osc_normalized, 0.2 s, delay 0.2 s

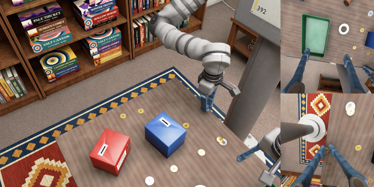R 330 3 19, -4 4 -100, 96 29 -2, 11. L 464 322 159, 0 0 -100, 0 -100 0, 124. Camera 846 367 790, -33 -56 -76, -84 54 -3

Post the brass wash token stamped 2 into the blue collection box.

[-0.016, -0.024, 0.000, 0.002, -0.166, -0.137, 0.47, 0.000, 0.000, 0.000, 0.000, 0.000, 0.000, -1.00]
